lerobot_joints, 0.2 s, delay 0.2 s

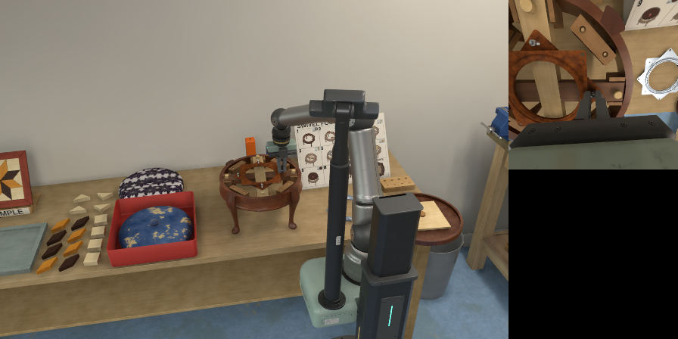R joints 7 19 39 100 -13 66 36, 475 198 212, 0 0 -100, -1 -100 0, 8. Torso joints 408. Base. Camera -1094 515 1224, 84 -11 -53, -16 -99 -5
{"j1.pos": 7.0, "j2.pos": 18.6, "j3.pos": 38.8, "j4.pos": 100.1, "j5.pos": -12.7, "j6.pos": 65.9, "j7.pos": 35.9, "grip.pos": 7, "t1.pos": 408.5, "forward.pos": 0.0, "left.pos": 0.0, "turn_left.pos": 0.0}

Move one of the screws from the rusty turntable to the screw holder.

{"j1.pos": 7.1, "j2.pos": 18.3, "j3.pos": 38.8, "j4.pos": 99.6, "j5.pos": -12.5, "j6.pos": 66.5, "j7.pos": 35.8, "grip.pos": 0, "t1.pos": 408.5, "forward.pos": 0.0, "left.pos": 0.0, "turn_left.pos": 0.0}
